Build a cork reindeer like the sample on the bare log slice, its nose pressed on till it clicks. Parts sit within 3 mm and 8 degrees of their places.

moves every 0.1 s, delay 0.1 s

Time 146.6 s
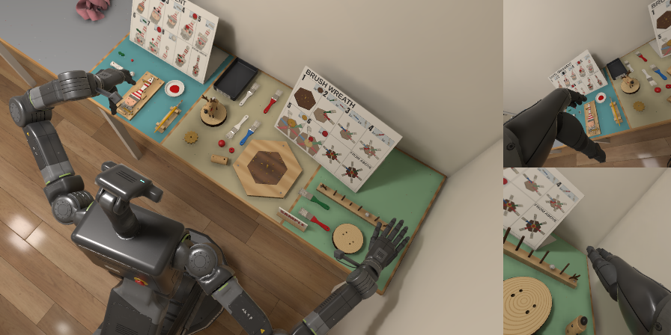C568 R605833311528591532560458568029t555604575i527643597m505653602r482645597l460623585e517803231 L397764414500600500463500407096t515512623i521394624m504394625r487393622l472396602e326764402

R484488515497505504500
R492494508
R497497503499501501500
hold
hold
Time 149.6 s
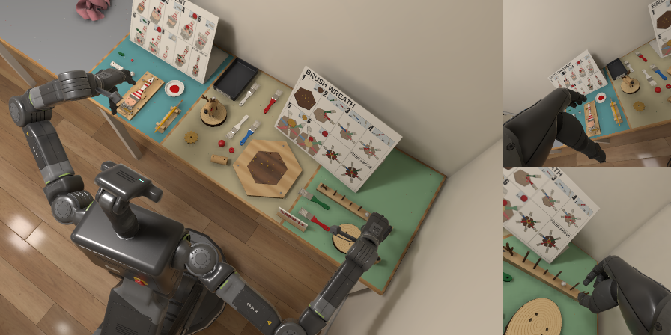C568 R597823325518596520557473578006t515531624i516560625m506544574r490540566l479539560e524797238 L397764414500600500463500407096t515512623i521394624m504394625r487393622l472396602e326764402

R500503510497493501500t501507498i501494498m500500499r500500499
R500503509497493501500t499494502i498509503m500500501r500500501l500500501
R499503509497494501500t500496502
R499503509497494501500t499496502
R499503510497493501500
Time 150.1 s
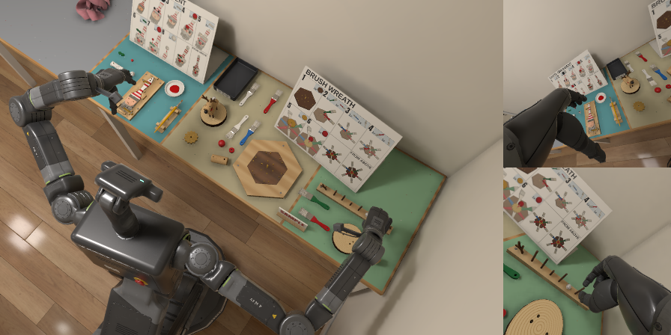C568 R597825329513598517548479585004t515532624i516560625m506544574r490540566l478539559e529796244 L397764414500600500463500407096t515512623i521394624m504394625r487393622l472396602e326764402

R499503509497493502500i500501500
R499503509497493502500
R500503509497493501500
R499503510497493501500
R499503510497493501500
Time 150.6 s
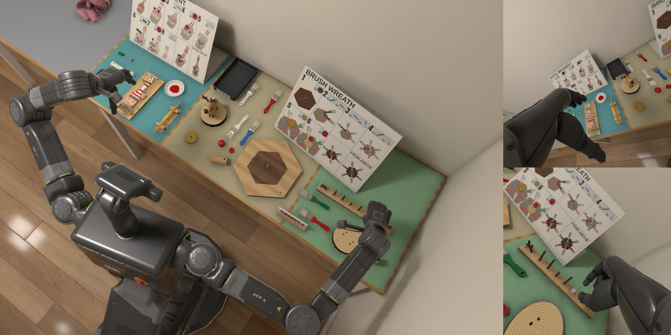C568 R597827334509599513537485592005t515532625i516561626m506544574r490540566l478539560e532795250 L397764414500600500463500407096t515512623i521394624m504394625r487393622l472396602e326764402

R499503509497494501500
R500502509497494501500
R499502509497493502500
R499503509497493502500
R499503509497493501500
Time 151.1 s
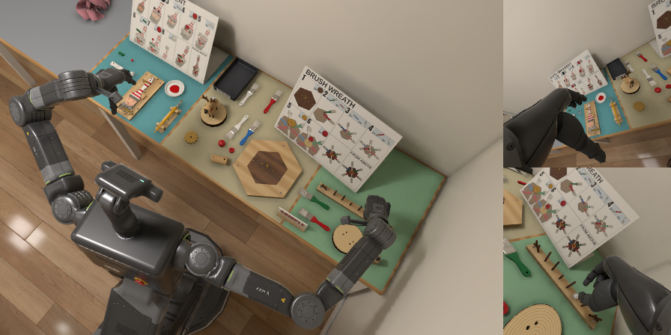C568 R597829339504600508526491596005t515532625i516561626m506544574r490540566l478539560e536795257 L397764414500600500463500407096t515512623i521394624m504394625r487393622l472396602e326764402

R500503509497493501500
R499503509497493501500
R499504509496493501500
R499505510496493501500
R499509510497493501500
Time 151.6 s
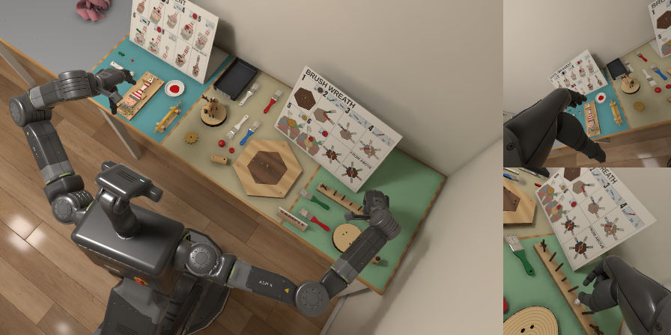C568 R597832343502600503514497599005t515532625i516561626m506544574r490540566l478539560e539794265 L397764414500600500463500407096t515512623i521394624m504394625r487393622l472396602e326764402

R499514507498495501500
R499518503499497501500
R499519501
R499514500
hold
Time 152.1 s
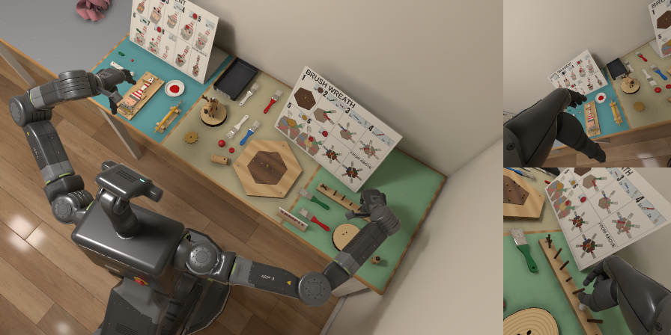C568 R597840346500600500508500600005t515532625i516561626m506544574r490540566l478539560e541794270 L397764414500600500463500407096t515512623i521394624m504394625r487393622l472396602e326764402

hold
hold
hold
R499499499
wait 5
R499498500
hold
hold
hold
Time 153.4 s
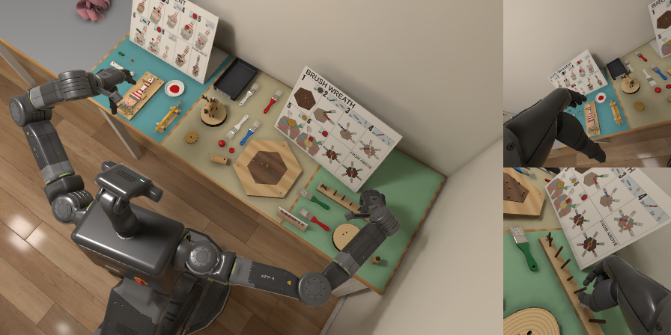C568 R597841346500600500508500600005t515532625i516561626m506544574r490540566l478539560e541795270 L397764414500600500463500407096t515512623i521394624m504394625r487393622l472396602e326764402

R498498499
hold
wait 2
Rt500506500i500495500
hold
Rt500506500i501494500
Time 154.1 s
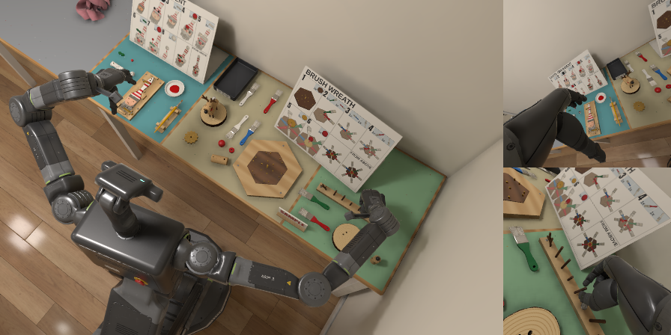C568 R597841346500600500508500600001t515535625i516559626m506544574r490540566l478539560e541795270 L397764414500600500463500407096t515512623i521394624m504394625r487393622l472396602e326764402

Rt500505500i501494500
Rt500502499i500497499
Rt501505498i501494498m500500498r500500498l501500498
Ri501495497m500500497r500500497
Rm500500497r500500497l501500497
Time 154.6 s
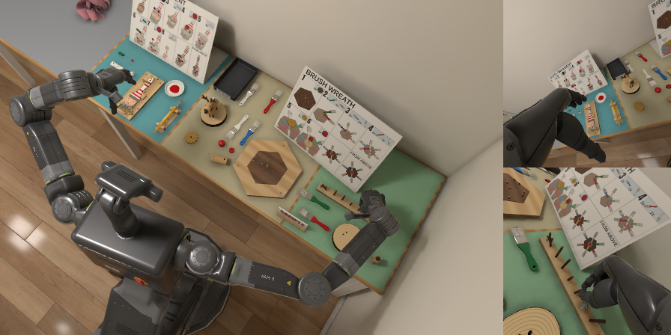C568 R597841346500600500508500600000t515537625i516553626m506544574r490540566l479539559e541795270 L397764414500600500463500407096t515512623i521394624m504394625r487393622l472396602e326764402

Rt501507498m500500497r500500497
hold
Rm500500497r500501498l500501498
R499497500
R499490500
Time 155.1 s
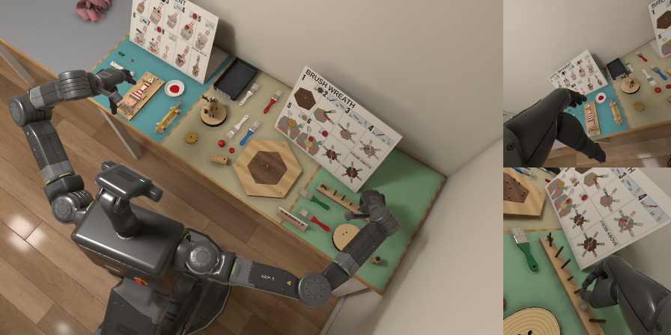C568 R597841346500600500508500600000t515538624i516555625m506544569r490540561l479539556e541795270 L397764414500600500463500407096t515512623i521394624m504394625r487393622l472396602e326764402

R498482499
R494477492500497500500
R489476483500494500500
R482481471501490500500
R477486463502487500500
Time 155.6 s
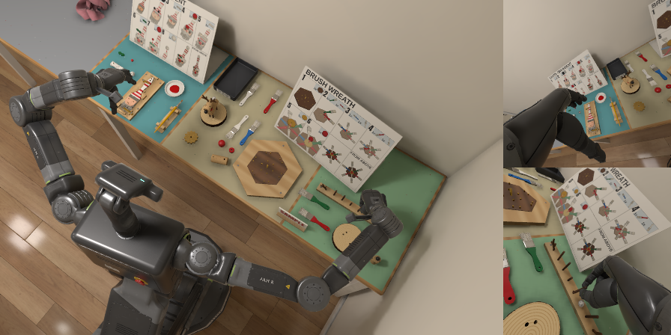C568 R595833342500600501502499600000t515539624i516555625m506544568r490541561l479540555e540794268 L397764414500600500463500407096t515512623i521394624m504394625r487393622l472396602e326764402

R476491460502486501500
R477494464501487501500e489506473
R484501475500491501500
R491508487500495501500
R496508496
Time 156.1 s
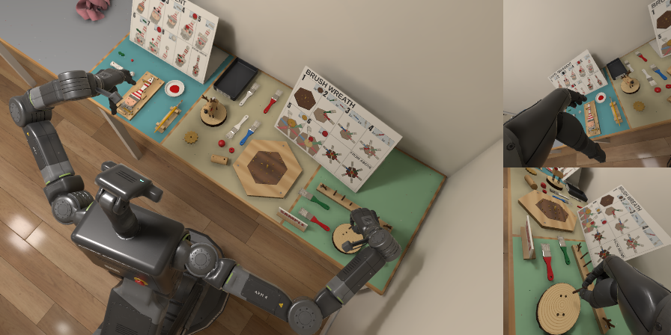C568 R585830326499600503483497599000t515539624i516555625m506544568r490541561l479540555e534796253 L397764414500600500463500407096t515512623i521394624m504394625r487393622l472396602e326764402

R498503499
hold
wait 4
R499503500
R498507499499500499500
R498509499
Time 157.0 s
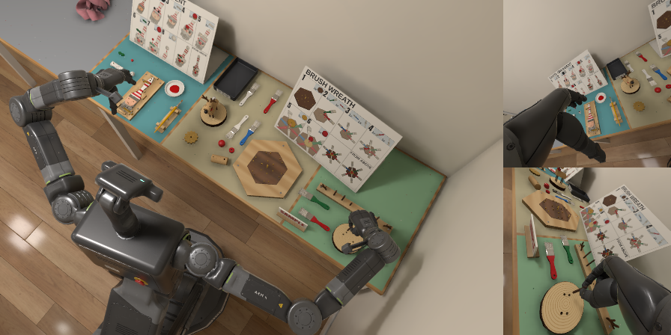C568 R584833325498600503482497598000t515539624i516555625m506544568r490541561l479540555e534796252 L397764414500600500463500407096t515512623i521394624m504394625r487393622l472396602e326764402

R498507499499500498500
R499504499499500499500
hold
R499499500
hold
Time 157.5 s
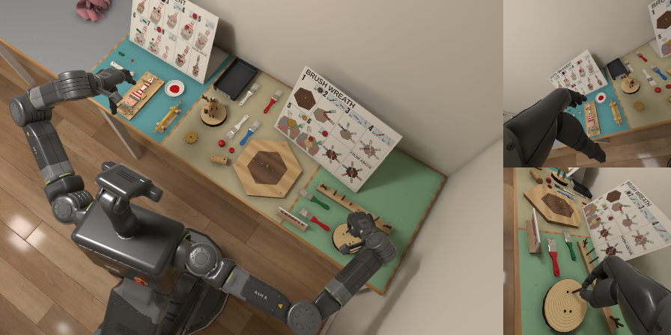C568 R584837324500600501482499598000t515540624i516555625m506544568r490541561l479540555e534796252 L397764414500600500463500407096t515512623i521394624m504394625r487393622l472396602e326764402

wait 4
R499499500
R499501500
R499502500
R499502500
R499502500
hold
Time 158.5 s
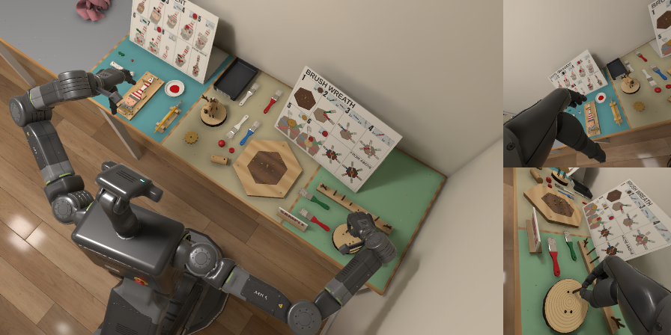C568 R584837324500600501482499598000t515540624i516554625m506544568r490541561l479540555e534796252 L397764414500600500463500407096t515512623i521394624m504394625r487393622l472396602e326764402

R499500500
hold
hold
hold
R499501499
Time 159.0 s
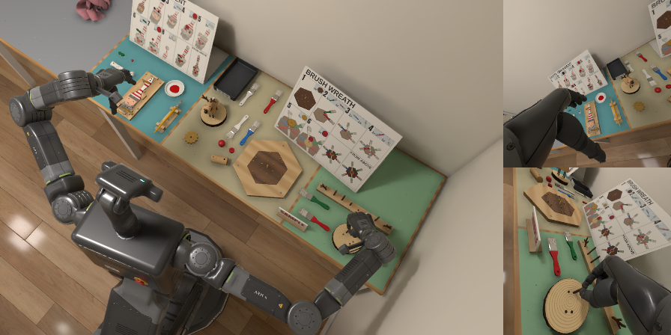C568 R584838324500600501482499598000t515540624i516555625m506544568r490541561l479540555e533796251 L397764414500600500463500407096t515512623i521394624m504394625r487393622l472396602e326764402

R499503498
R499505498
R499506499
R499504500
hold
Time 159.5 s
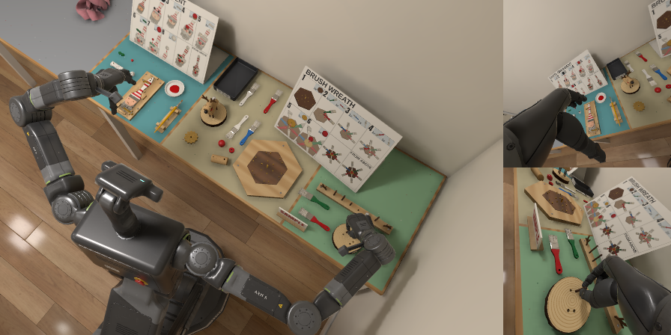C568 R584841324500600501482499598000t515539624i516555625m506544568r490541561l479540555e533796251 L397764414500600500463500407096t515512623i521394624m504394625r487393622l472396602e326764402

hold
hold
Rt500502499i500498499
Rt500499500i500499500
Ri500501500
Rt500499500i500502500
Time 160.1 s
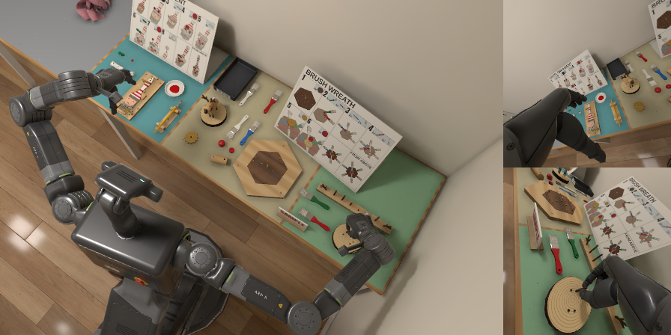C568 R584841324500600501482499598000t515538624i516556625m506544568r490541561l479540555e533796251 L397764414500600500463500407096t515512623i521394624m504394625r487393622l472396602e326764402

Rt500498500i500502500
Rt500497500i499503500
Rt500497500i499503500
Rt500497500m500500502r500500502l500500502
Rm500499503r500499503
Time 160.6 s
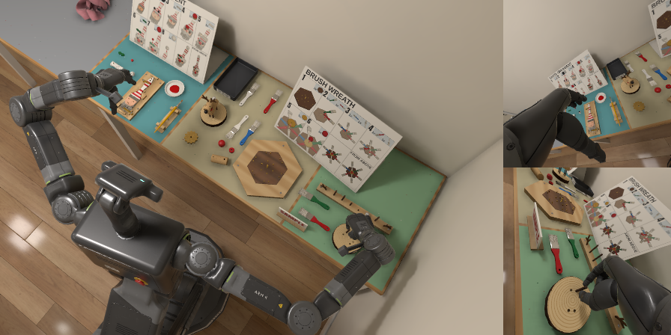C568 R584841324500600501482499598002t515534624i516560625m506544568r490541561l479540555e533796251 L397764414500600500463500407096t515512623i521394624m504394625r487393622l472396602e326764402

Ri500501500m500499504
Rt500499500m500499503r500500502l500500502
Rm500500502r500500502
Rm500501502l500500502
Rr500500502
R499493500
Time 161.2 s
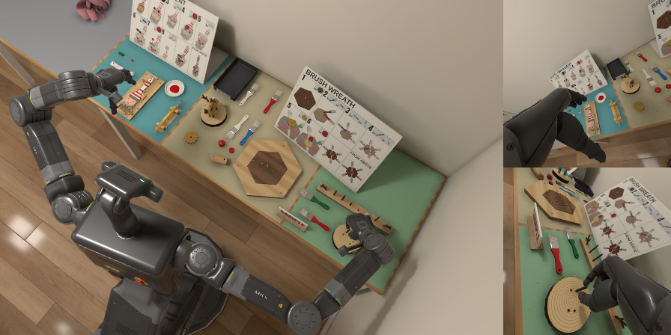C568 R584841324500600501482499598004t515533624i516561625m507543573r490540565l478540559e533796251 L397764414500600500463500407096t515512623i521394624m504394625r487393622l472396602e326764402

R499484500l500499501
R499478509501498500500
R498479525500494500500
R497485540499491499500l501500500
R497493549499489499500
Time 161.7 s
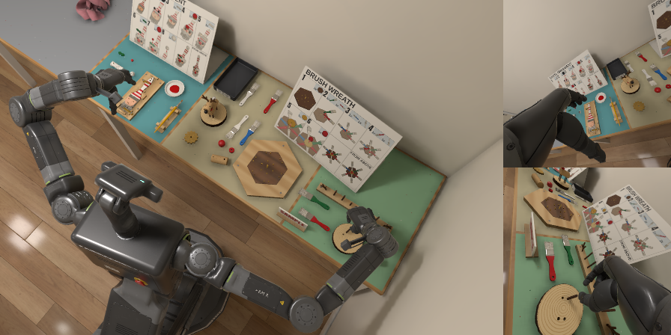C568 R584834328500600501478499598005t515532624i516561625m507544574r490540566l478539560e535795255 L397764414500600500463500407096t515512623i521394624m504394625r487393622l472396602e326764402

R497498552500488500500
R497499553500488500500
R497504542500490499500
R497513527500493499500
R498518511
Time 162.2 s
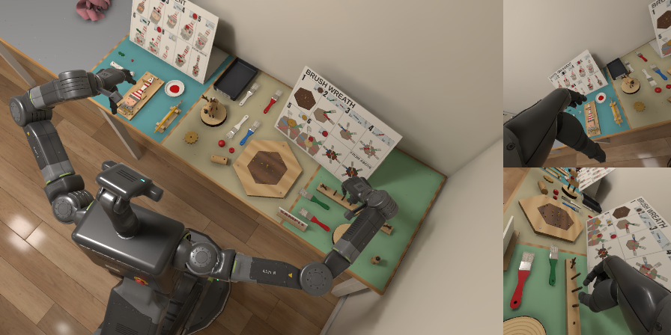C568 R583834354500600500458500591005t515532624i516561625m507544574r490540566l479539560e543794278 L397764414500600500463500407096t515512623i521394624m504394625r487393622l472396602e326764402

R499518503500499500500
R499513500
R499506500
hold
hold
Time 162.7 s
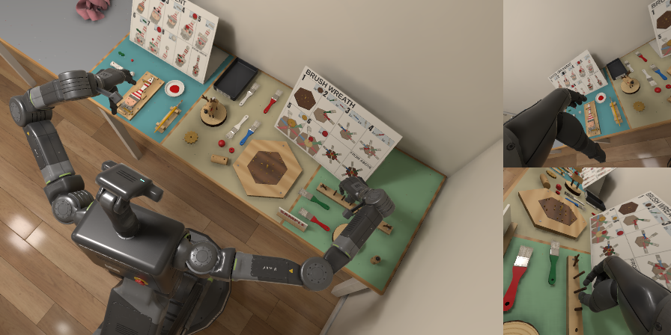C568 R583842356500600500457500590005t515532624i516561625m507544574r490540566l479539560e543795281 L397764414500600500463500407096t515512623i521394624m504394625r487393622l472396602e326764402

hold
R499498499
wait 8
Rt500505500i500495500
hold
Rt500505500i500495500
Rt500504500i501495500
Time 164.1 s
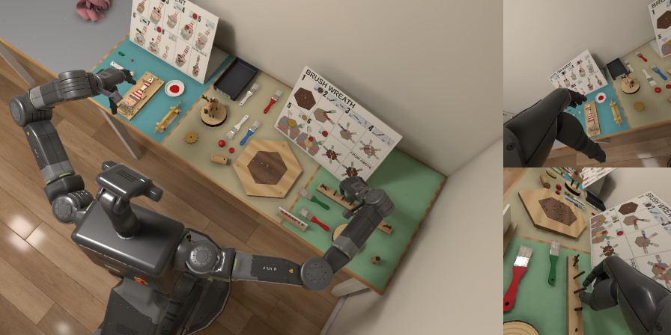C568 R583841356500600500457500590001t515535624i516559626m507544574r490540566l479539560e543795281 L397764414500600500463500407096t515512623i521394624m504394625r487393622l472396602e326764402

Rt500504500i501495500
Rt501503499i501496499r500500499
Rt501505498i501495498m500500497r500500497l500500498
Rt501507498i501494498
Rt501508498i501493498m500500497r500500497l500500497
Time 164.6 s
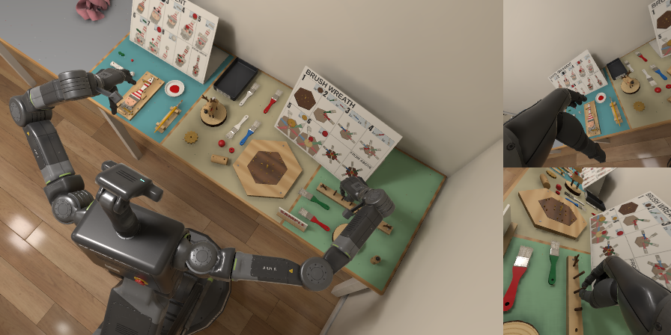C568 R583841356500600500457500590000t515538625i517555626m507544573r491540565l479539559e543795281 L397764414500600500463500407096t515512623i521394624m504394625r487393622l472396602e326764402

Rt500507498m500500497r500500497
hold
Rm500500498r499501498l500501498
hold
R499498499
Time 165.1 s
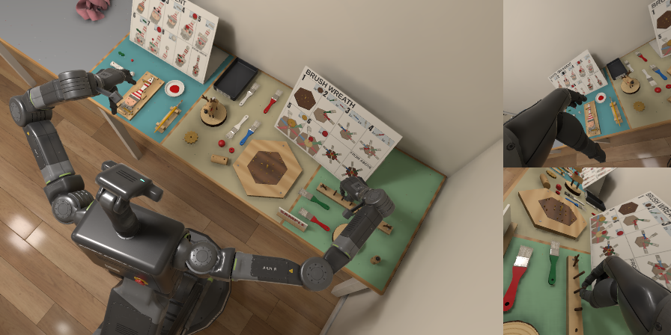C568 R583841356500600500457500590000t515539624i517555626m507544568r490541561l479540555e543795281 L397764414500600500463500407096t515512623i521394624m504394625r487393622l472396602e326764402

R499497498
R500494498
R500487499
R499479500e500492501
R499472500
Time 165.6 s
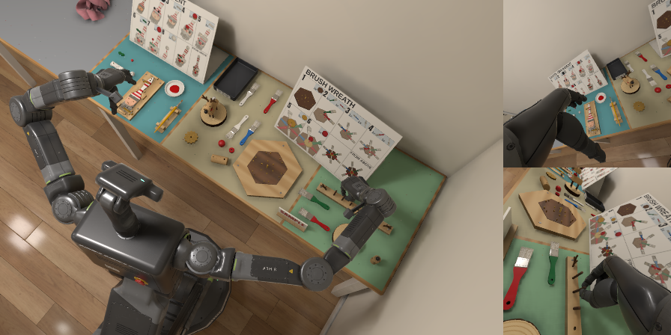C568 R583838356500600500457500590000t515539624i517555626m507544568r490541560l478540555e543795281 L397764414500600500463500407096t515512623i521394624m504394625r487393622l472396602e326764402

R498469498
R498468492
R498469483t502507499i501492498m500500499r500501499
R498478467501500500500
R497487454501500501500
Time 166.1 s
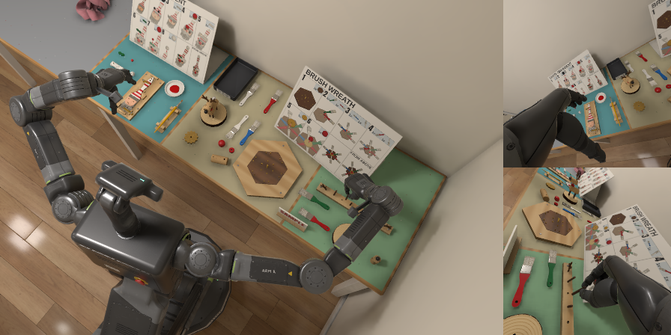C568 R583825353500600500457500590000t515539625i517555626m507544568r490541560l478540555e543791280 L397764414500600500463500407096t515512623i521394624m504394625r487393622l472396602e326764402

R497495446501500501500
R496500447501500501500
R496511454501500501500
R497519465
R498523479500500501500
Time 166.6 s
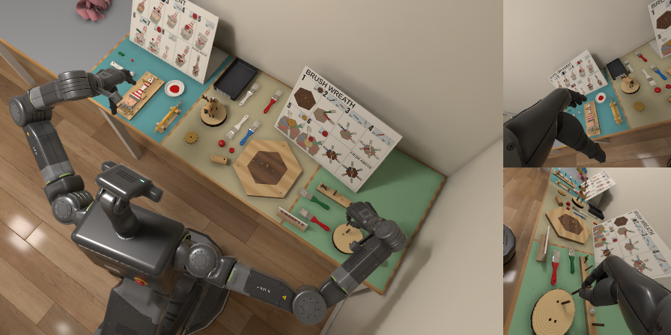C568 R582824328499600503457497590000t516538625i516555626m507544567r490542560l478540554e538794260 L397764414500600500463500407096t515512623i521394624m504394625r487393622l472396602e326764402

R498520491
R499513498
hold
hold
hold
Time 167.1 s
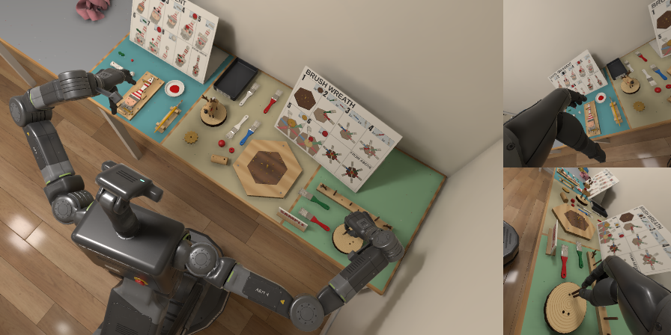C568 R581833322498600503457497590000t516538625i516555626m507544567r490542560l478540554e536795255 L397764414500600500463500407096t515512623i521394624m504394625r487393622l472396602e326764402

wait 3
R499503499502500500500
R500507499504500501500
R500509498504500502500
R500507499504500502500
R499504499
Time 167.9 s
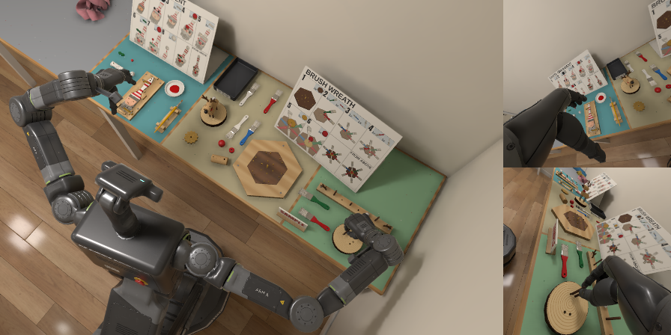C568 R582836322496600507457492590000t516538625i516555626m507544567r490542560l478540554e535796255 L397764414500600500463500407096t515512623i521394624m504394625r487393622l472396602e326764402

hold
hold
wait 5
R499499501
R499501501
R499502500
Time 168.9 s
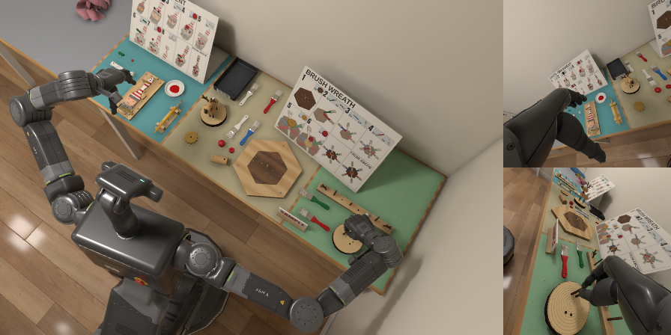C568 R582837322496600509457490590000t516538625i516555626m507544567r490542560l478540554e535796254 L397764414500600500463500407096t515512623i521394624m504394625r487393622l472396602e326764402

R499502500
R499501500
R498501500
hold
R499500500
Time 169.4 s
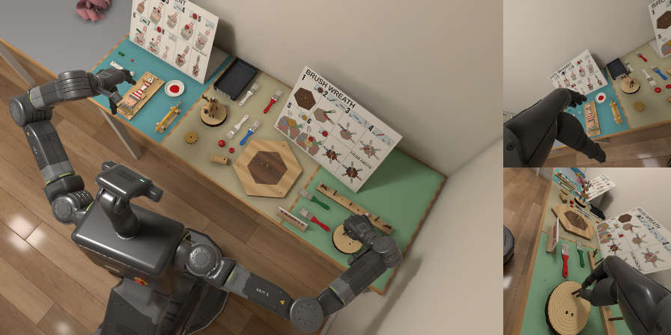C568 R581838322496600509457490590000t516538625i516555626m507544567r490542560l478540554e535796254 L397764414500600500463500407096t515512623i521394624m504394625r487393622l472396602e326764402

hold
R499499500
hold
R499500500
R499502500
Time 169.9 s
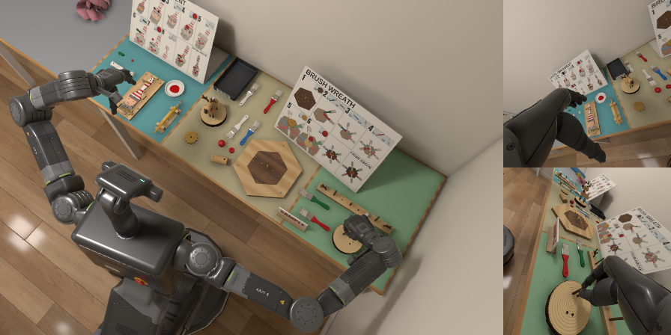C568 R581838322496600509457490590000t516538625i516555626m507544567r490542560l478540554e535796254 L397764414500600500463500407096t515512623i521394624m504394625r487393622l472396602e326764402

R499505500
R499506500
R499504500
hold
hold
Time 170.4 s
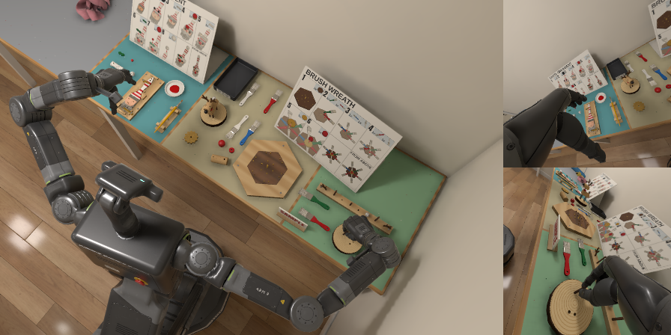C568 R582841322496600509457490590000t516538625i516555626m507544567r490542560l478540554e535796254 L397764414500600500463500407096t515512623i521394624m504394625r487393622l472396602e326764402

R499499499t500505498i500494498
Rt500502499i500498499
Rt500499500i500501500
Rt500499500i500501500
Rt500498500i500502500
Rt500497500i500502500
